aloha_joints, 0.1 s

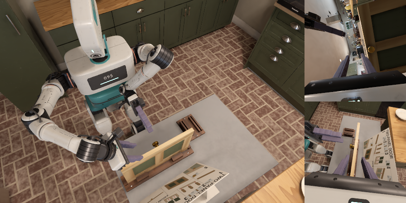R joints 113 21 -95 56 -47 85 -53, 563 -34 382, -2 55 -84, 100 4 0, 50. L joints 128 0 -129 140 33 -112 -127, 468 72 341, 100 3 -1, -1 11 -99, 48. Torso joints 336. Base. Camera 848 -90 1171, -50 24 -83, 46 89 -2
[2.233, -0.009, -2.254, 2.444, 0.575, -1.951, -2.225, 0.37, 1.977, 0.358, -1.658, 0.971, -0.813, 1.487, -0.931, 0.39, 0.336, 0.000, 0.000, 0.000]

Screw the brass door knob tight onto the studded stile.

[2.324, -0.015, -2.227, 2.464, 0.650, -1.903, -2.209, 0.37, 2.000, 0.347, -1.651, 0.919, -0.803, 1.538, -0.946, 0.39, 0.336, 0.000, 0.000, 0.000]
